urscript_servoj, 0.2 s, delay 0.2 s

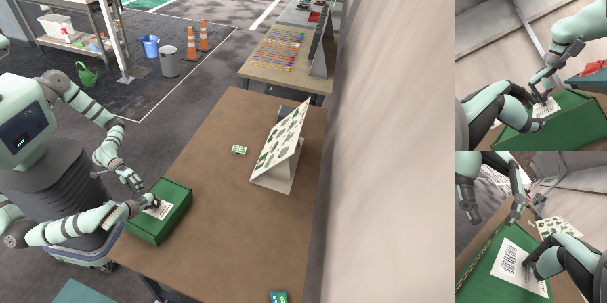R joints 53 28 -16 73 92 -75 -19, 635 -110 886, 16 26 -95, 49 81 31, 0, tips 7 39 99, 15 35 103, 2 43 106. L joints 44 16 -49 103 -3 -64 93, 548 -76 909, 53 -45 -72, -79 5 -61, 29, tips 13 -18 105, 18 -60 105, 3 -60 105. Torso joints 218. Base. Camera 975 -529 1695, -10 69 -72, 98 19 4
servoj([0.9178, 0.4800, -0.2822, 1.2714, 1.6011, -1.3018, -0.3360]) # right
rq_move(255) # right
set_thumb([0.007, 0.039, 0.099]) # right
set_index([0.015, 0.035, 0.103]) # right
set_middle([0.002, 0.043, 0.106]) # right
servoj([0.7755, 0.2759, -0.8507, 1.7980, -0.0440, -1.1161, 1.6151]) # left
rq_move(163) # left
set_thumb([0.013, -0.018, 0.105]) # left
set_index([0.018, -0.060, 0.105]) # left
set_middle([0.003, -0.060, 0.105]) # left
set_torso([0.218])
set_base([0.000, 0.000, 0.0000])

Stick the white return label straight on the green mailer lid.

servoj([0.9223, 0.4829, -0.2821, 1.2722, 1.6067, -1.3082, -0.3303]) # right
set_thumb([0.010, 0.035, 0.100]) # right
set_index([0.021, 0.041, 0.106]) # right
set_middle([0.003, 0.041, 0.106]) # right
servoj([0.7164, 0.3057, -0.8739, 1.8646, -0.0780, -1.1291, 1.6328]) # left
rq_move(162) # left
set_base([0.000, 0.000, 0.0001])
